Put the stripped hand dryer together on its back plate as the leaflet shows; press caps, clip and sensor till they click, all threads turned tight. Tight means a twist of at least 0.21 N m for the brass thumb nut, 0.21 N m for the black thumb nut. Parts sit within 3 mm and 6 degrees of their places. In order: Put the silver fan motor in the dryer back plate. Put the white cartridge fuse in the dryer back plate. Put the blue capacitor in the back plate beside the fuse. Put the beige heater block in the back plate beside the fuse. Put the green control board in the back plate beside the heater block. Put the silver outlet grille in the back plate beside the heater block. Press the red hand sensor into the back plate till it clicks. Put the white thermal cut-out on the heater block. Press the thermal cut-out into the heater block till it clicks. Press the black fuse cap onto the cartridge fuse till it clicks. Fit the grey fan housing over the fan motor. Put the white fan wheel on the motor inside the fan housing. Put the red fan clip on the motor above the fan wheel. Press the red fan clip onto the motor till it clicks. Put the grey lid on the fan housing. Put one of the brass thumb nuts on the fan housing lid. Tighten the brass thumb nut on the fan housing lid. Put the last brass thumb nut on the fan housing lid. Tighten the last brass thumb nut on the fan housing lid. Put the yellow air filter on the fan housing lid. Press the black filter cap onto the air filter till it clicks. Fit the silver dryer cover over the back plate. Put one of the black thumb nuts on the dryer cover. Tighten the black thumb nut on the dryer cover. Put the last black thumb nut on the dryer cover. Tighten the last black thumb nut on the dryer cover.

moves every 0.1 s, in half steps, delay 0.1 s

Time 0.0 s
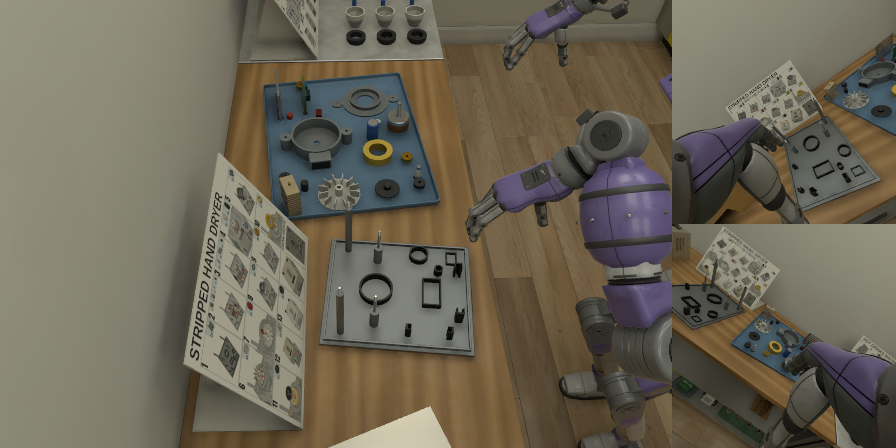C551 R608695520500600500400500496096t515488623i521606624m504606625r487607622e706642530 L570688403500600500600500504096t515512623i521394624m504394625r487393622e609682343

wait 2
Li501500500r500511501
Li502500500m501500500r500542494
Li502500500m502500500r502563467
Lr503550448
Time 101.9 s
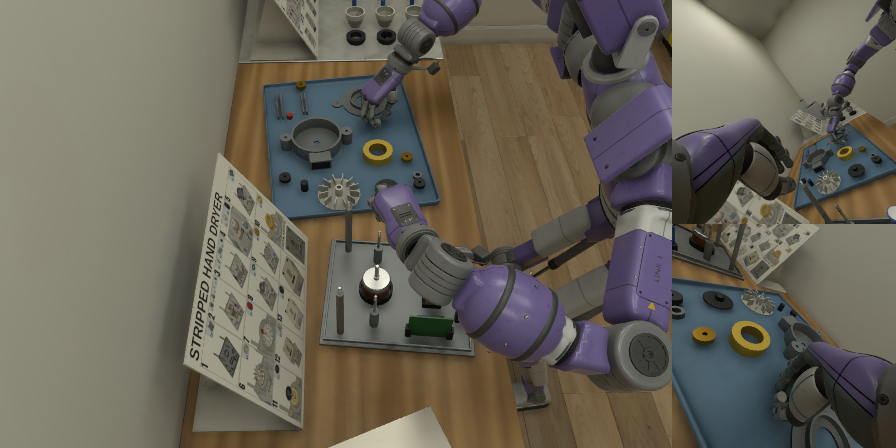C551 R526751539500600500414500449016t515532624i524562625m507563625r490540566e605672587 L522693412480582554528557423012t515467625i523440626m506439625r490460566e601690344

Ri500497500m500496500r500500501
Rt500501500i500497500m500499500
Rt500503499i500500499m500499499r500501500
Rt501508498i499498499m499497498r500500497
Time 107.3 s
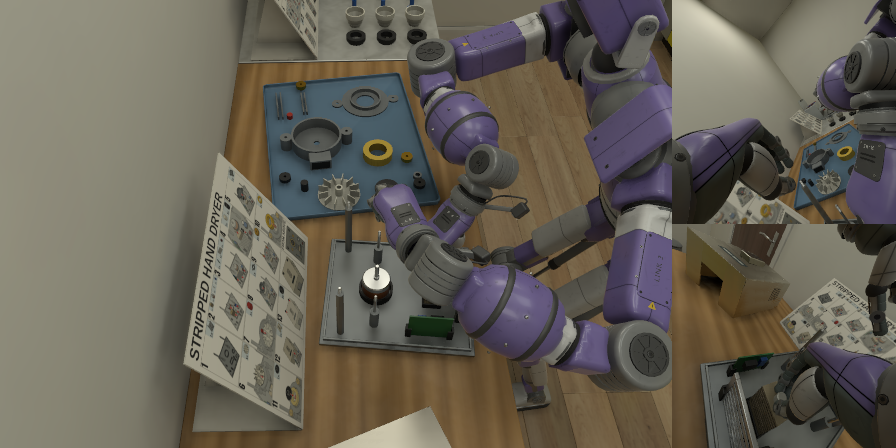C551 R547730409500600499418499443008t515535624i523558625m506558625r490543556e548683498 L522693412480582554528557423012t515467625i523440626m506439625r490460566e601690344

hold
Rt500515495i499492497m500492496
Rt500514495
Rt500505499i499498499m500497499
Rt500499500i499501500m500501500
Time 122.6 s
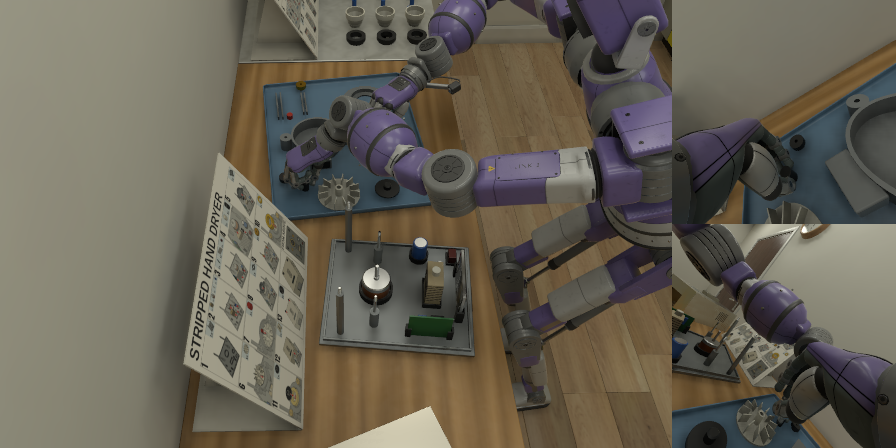C551 R522723493459582460442443442012t515534625i524560625m507560626r490540566e599679584 L481749483501600500598499518012t515468624i524440625m506441625r490460566e551691427

Lr500500497
Li499506498r500500497
Li499507498m499505498r500500497
Lr500500497
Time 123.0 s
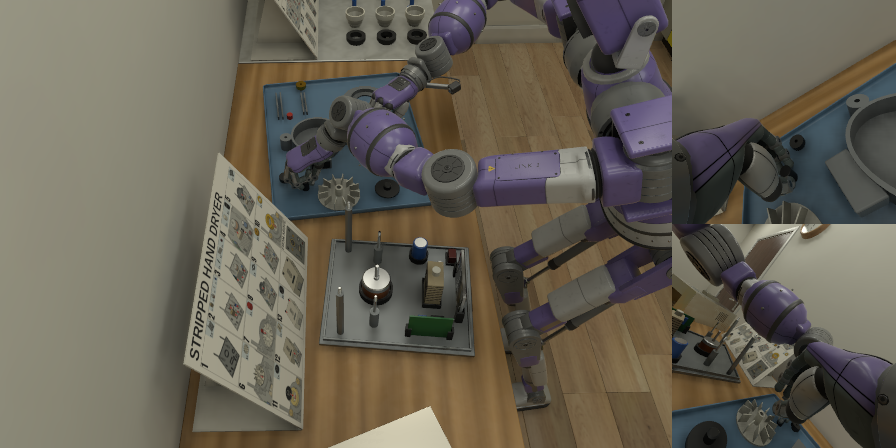C551 R522723493459582460442443442012t515534625i524560625m507560626r490540566e599679584 L481749483501600500598499518010t515466624i524440625m507441625r490460562e551691427

L500496500r500499497
L502472499
L507448496500506500500r500499497
L528438485500528500500
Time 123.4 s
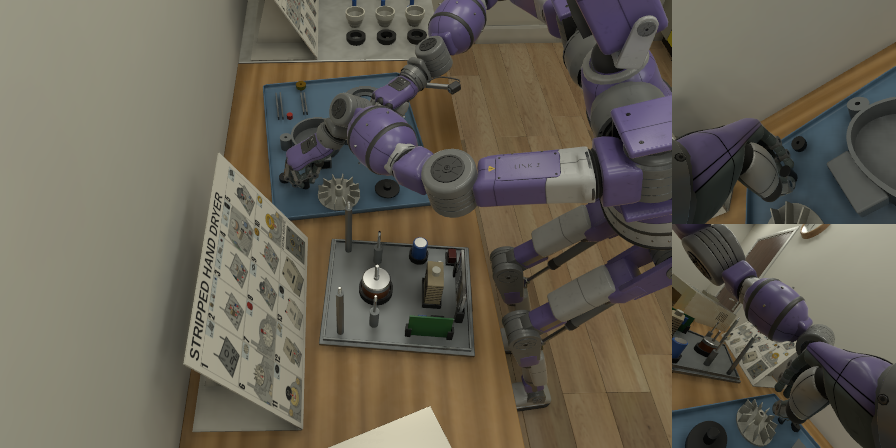C551 R522723493459582460442443442012t515534625i524560625m507560626r490540566e599679584 L482745483501600500598499517010t515466624i524441626m506442625r490459558e550690426

L551446472500550500500e491482389
L567454464502560499500r500499499e499484375
L571458462502564499500e508484381
L570464465502564499500e515488393
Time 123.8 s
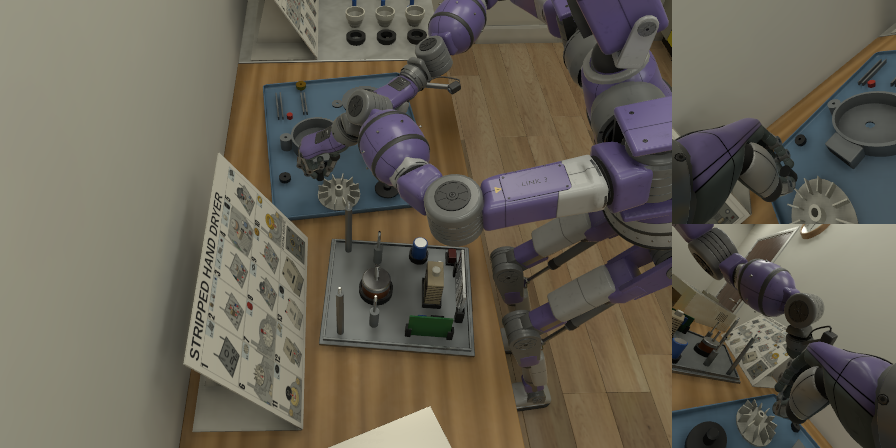C551 R522723492459582460442443442012t515534625i524560625m507560626r490540566e599679584 L492734478500600501599500484010t515466624i524441626m506442625r490458556e549686408

R500500500 L568466466502566499500e522486403
L568472466502564496500e525486413
L567472464502564496500e526482422
L567478464502564496500
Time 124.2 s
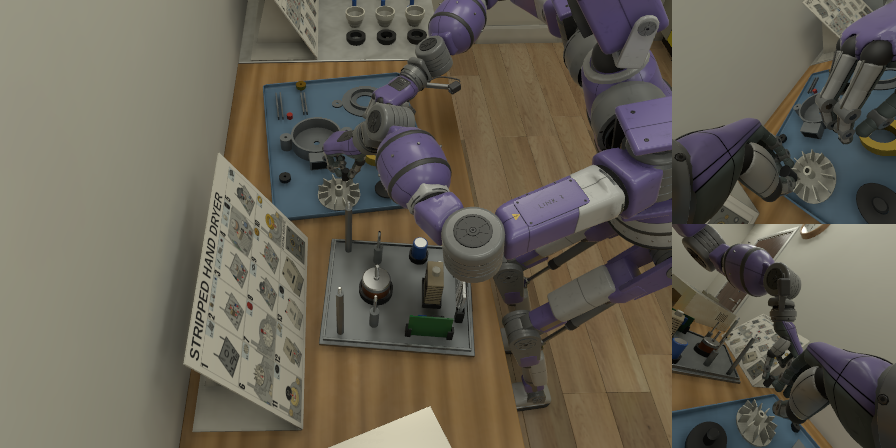C551 R522723493459582460442443442012t515534625i524560625m507560626r490540566e599679584 L506728471501600501582500442010t515466624i524441626m506442625r490457556e553683388

L567480464502564499500
L568484466503566498500
L568486466502566496500
L566488465502564496500
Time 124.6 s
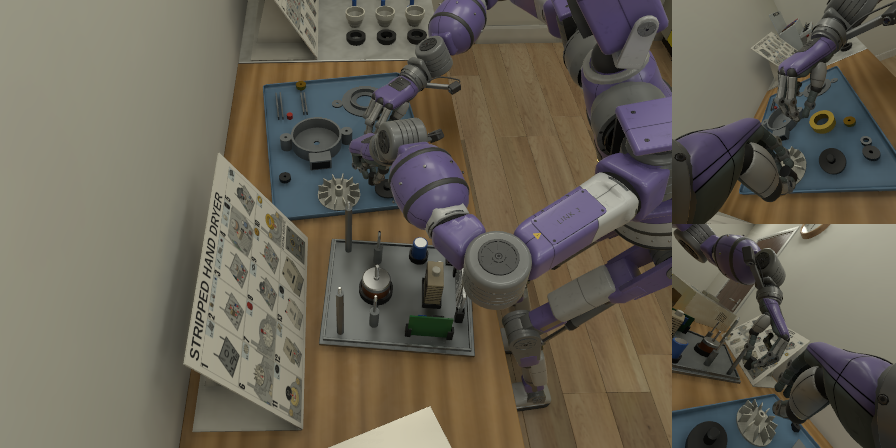C551 R522723493459582460442443442012t515534625i524560625m507560626r490540566e599679584 L520724464502600502548501412010t515466624i524441626m506442625r490457556e559681374

L566490465501562497500
L562492468501560497500
L556494472501554497500
L534496483501534497500
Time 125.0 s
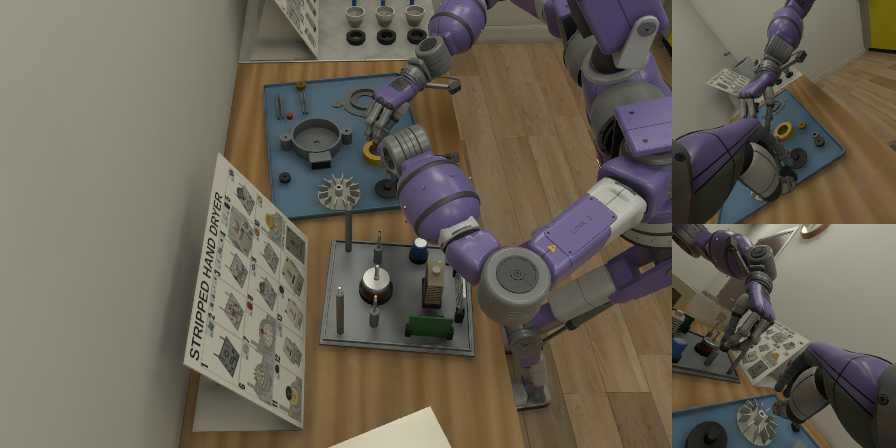C551 R522723493459582460442443442012t515534625i524560625m507560626r490540566e599679584 L533722457503600501507501400010t515466624i524441626m506442625r490457556e563681367

L513498494
hold
hold
B500500501
B500499508
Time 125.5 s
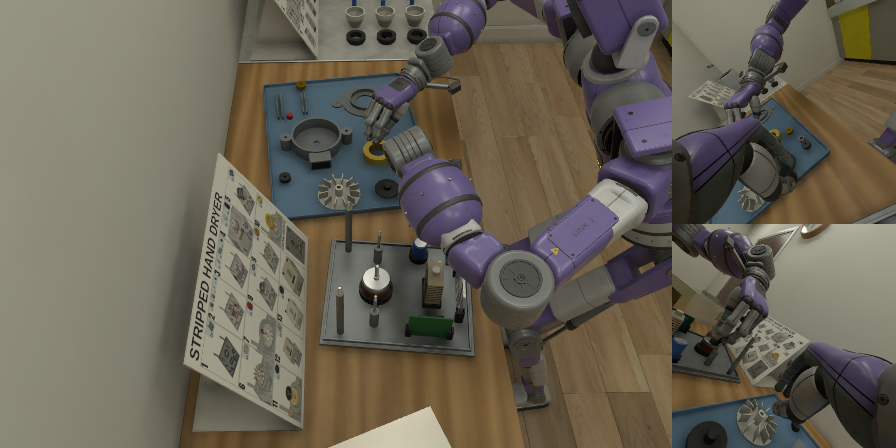C551 R522723493459582460442443442012t515534625i524560625m507560626r490540566e599679584 L536721456504600501498501400010t515466624i524441626m506442625r490457556e565682366

B499496522
B498493539
B497490553
B497488564
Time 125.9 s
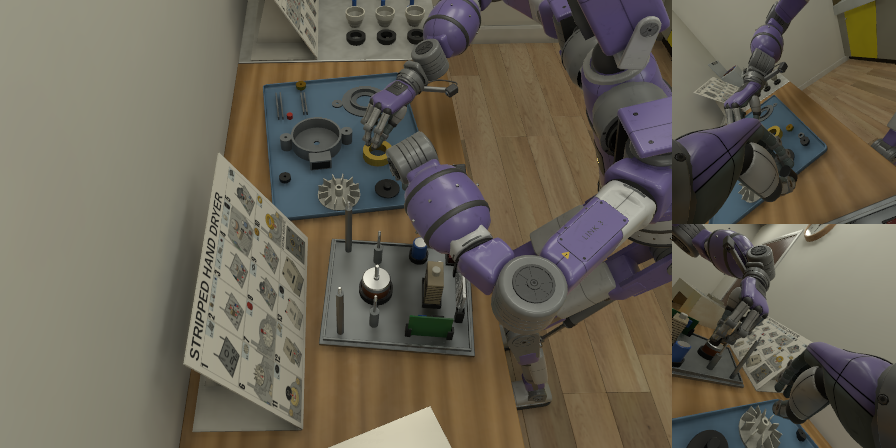C551 R521723487462582457445443439012t515534625i524560625m507560626r490540566e592679583 L537721451504600501503501400010t515466624i524441626m506442625r490457556e570682363

B497486571
B497486574
Li498507497r500499500 B497486574
L500500500500502500500 B497488569
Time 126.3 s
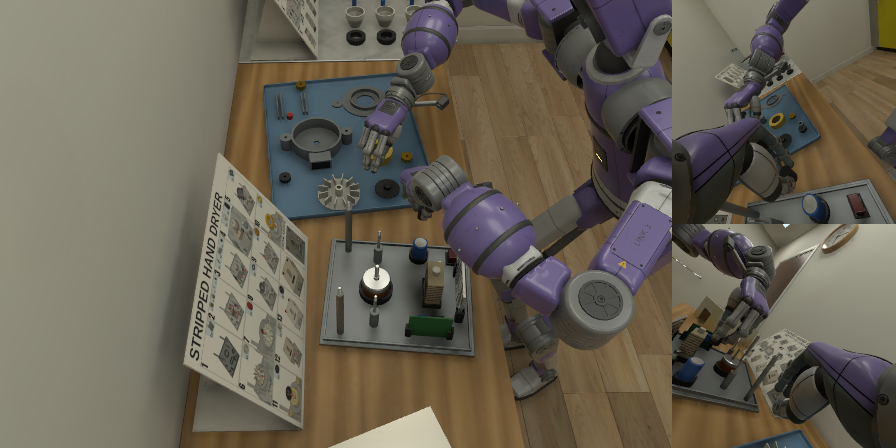C551 R519723469471582451458443430012t515534625i524560625m507560626r490540566e571679576 L543721436504600502522501403010t515466624i524441626m506442625r490457556e592682357

B497489559
B498492547
B499494532
B499497516
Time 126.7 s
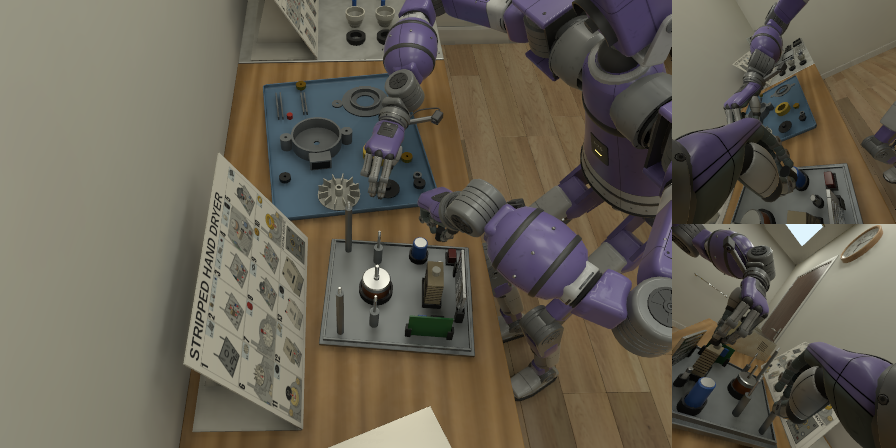C551 R521723452480582446471443423012t515534625i524560625m507560626r490540566e553679567 L550721424503600503538501408010t515466624i524441625m506442625r490457556e612682354

hold
hold
hold
hold
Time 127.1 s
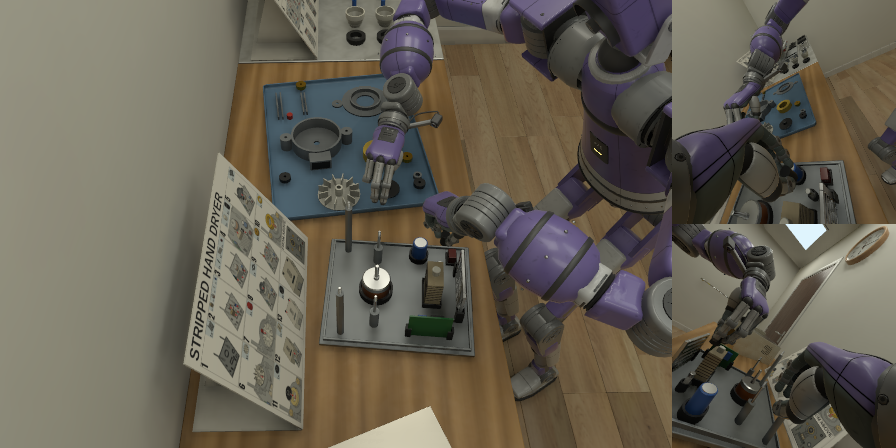C551 R522723449481582446473443423012t515534625i524560625m507560626r490540566e551679565 L551721422503600503541501409010t515466624i524441625m506442625r490457556e615682354

L499516498
L501534497500498500500
L502554496
L502560496500498500500
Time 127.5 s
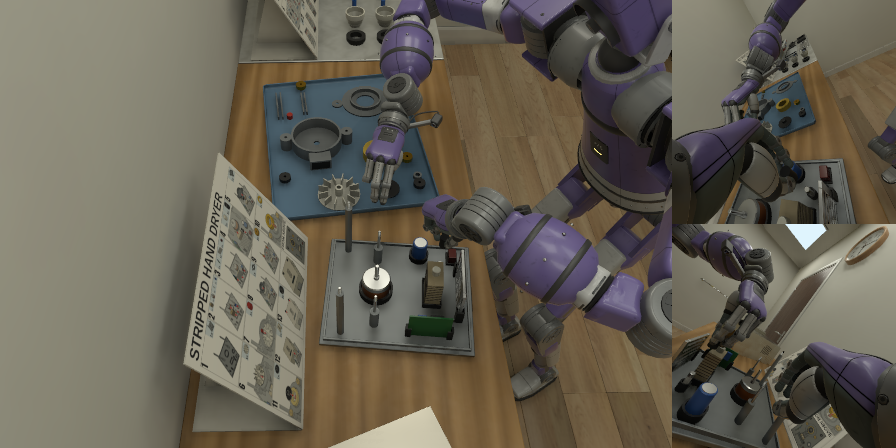C551 R522723449481582446473443423012t515534625i524560625m507560626r490540566e551679565 L551724422503600503541501409010t515466624i524441625m506442625r490457556e616683354

L502556496500498500500
L501542497
L500524500
L500510500
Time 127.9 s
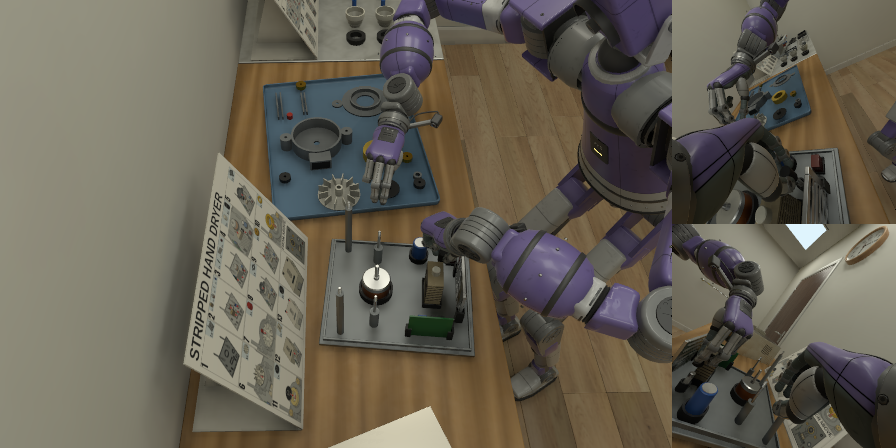C551 R522723449481582446473443423012t515534625i524560625m507560626r490540566e551679565 L551735421504600503543501410010t515466624i524441625m506442625r490457556e618688355

hold
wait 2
L499504503
L496508505
L497510507502500499500t500491498
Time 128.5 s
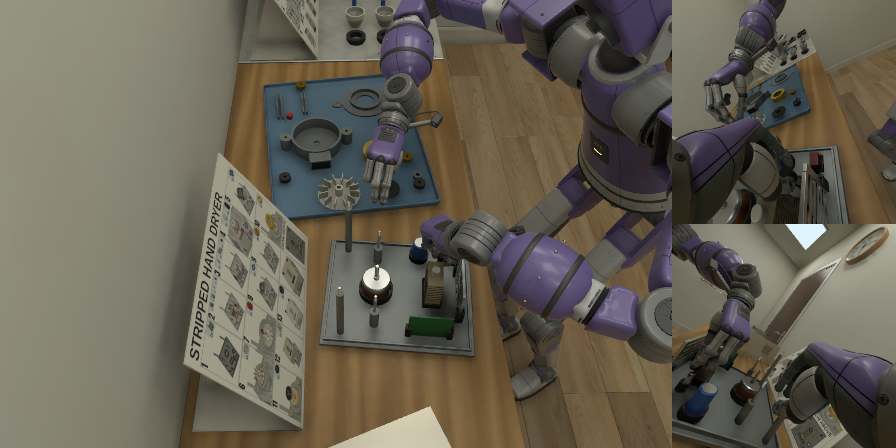C551 R522723449481582446473443423012t515534625i524560625m507560626r490540566e551679565 L551736421503600503543501409010t515466624i524441625m506442625r490457556e618689355

L498508504
L498508501
L500508500
L500508500
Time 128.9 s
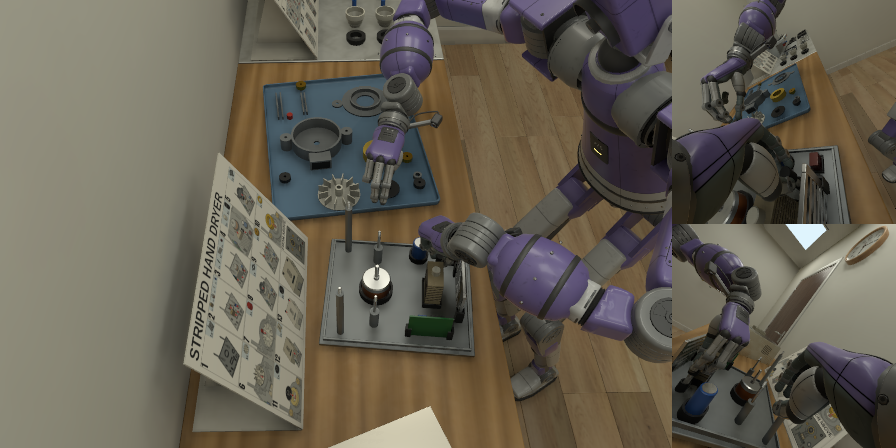C551 R522723449481582446473443423012t515534625i524560625m507560626r490540566e551679565 L551738422504600504542502409010t515467624i523441625m506443625r490457556e617690356

L500508500
L500506500
hold
hold
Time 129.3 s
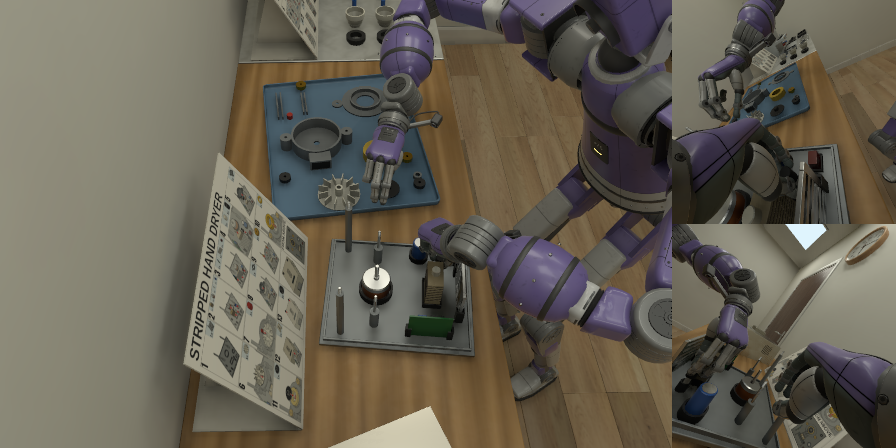C551 R522723449481582446473443423012t515534625i524560625m507560626r490540566e551679565 L551740422504600504543502410010t515467624i523442625m506443625r490457556e617691356

hold
hold
L500508500
L500514500
L500516500
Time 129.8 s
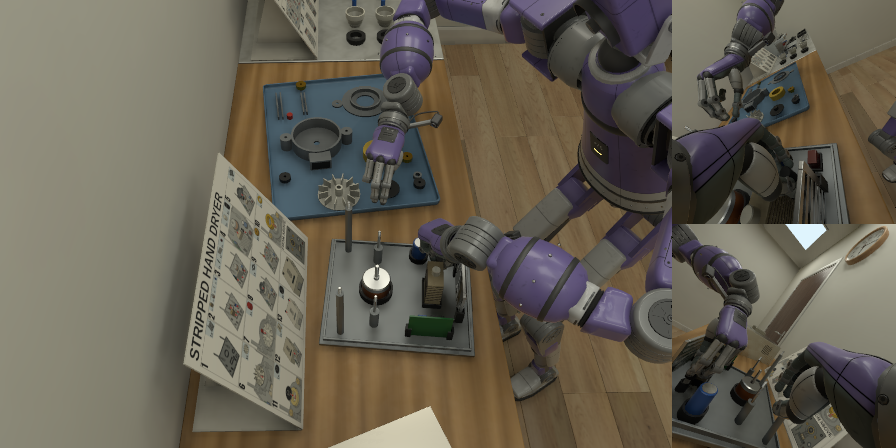C551 R522723449481582446473443423012t515534625i524560625m507560626r490540566e551679565 L551741422504600504543502410010t515467624i523442625m506443625r490457556e617691356

L500510500
L500506500
hold
hold
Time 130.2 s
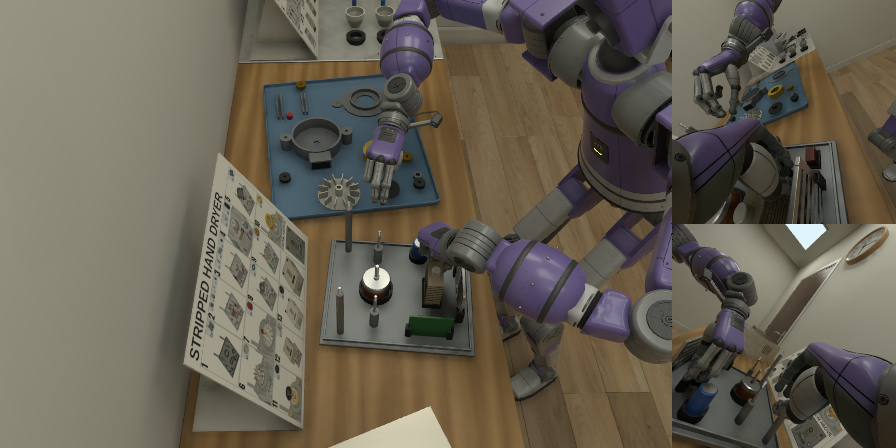C551 R522723449481582446473443423012t515534625i524560625m507560626r490540566e551679565 L551743422504600504543502410010t515467624i523442625m506443625r490457556e618692356

Lt501487496
Lt501481494i498510497m500507497
L500502500t501481493
L500504500t501481493i498512496m500508496
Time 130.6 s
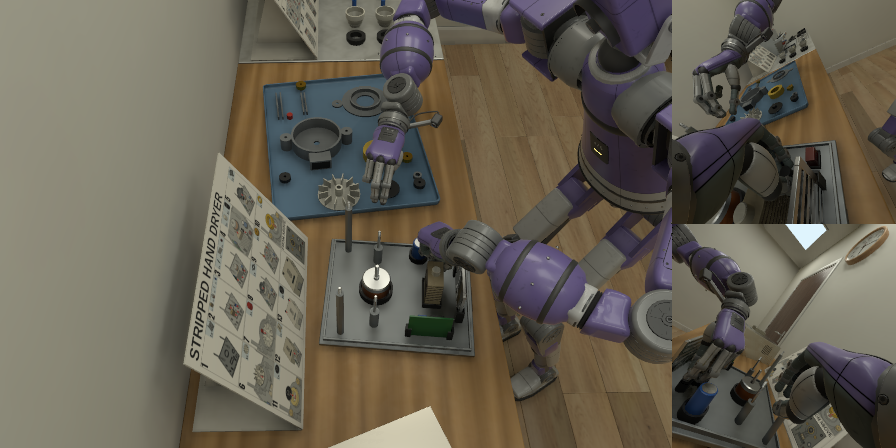C551 R522723449481582446473443423012t515534625i524560625m507560626r490540566e551679565 L551743422504600504543502409009t515466624i523441625m506443625r490457556e618692356

L500506500t501482494
L500508500t501484494i498511496m500507497
L500508500
L500510500t501485495i498510497e499496498
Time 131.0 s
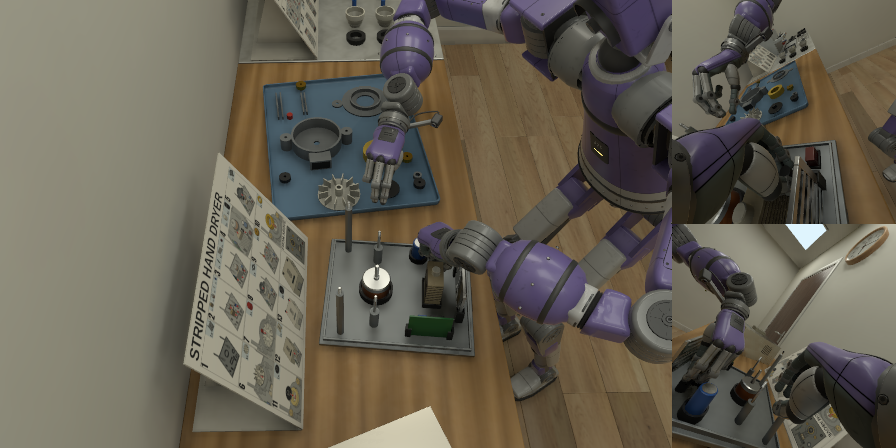C551 R522723449481582446473443423012t515534625i524560625m507560626r490540566e551679565 L551743422504600504543502410009t515466624i524442625m506443624r490457556e618692356

L500512500
hold
L499514498m500505498
hold
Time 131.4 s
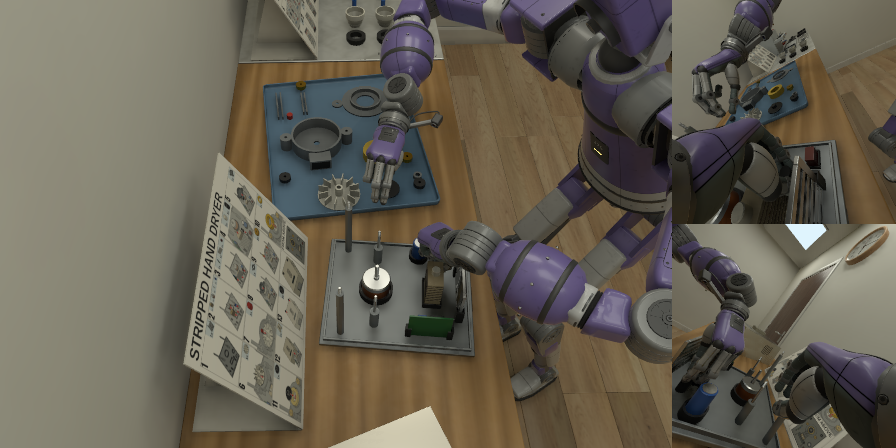C551 R522723449481582446473443423012t515534625i524560625m507560626r490540566e551679565 L551743422504600504543502410009t515467624i524442625m507443624r490457556e617692356

Lt501485496i498508497
Lt501486496m499504499
L502514499
hold
L501512497
L499508498
L499502498
